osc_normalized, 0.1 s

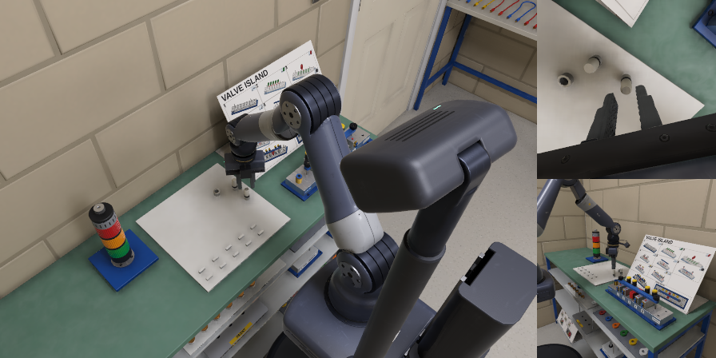R 516 -51 879, 0 -1 -100, -62 -78 1, 26. Base. Camera -132 506 1904, 46 -46 -76, -71 -71 0

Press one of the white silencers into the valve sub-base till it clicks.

[0.000, 0.000, 0.000, 0.000, 0.000, 0.000, 0.52, 0.000, 0.000, 0.000]
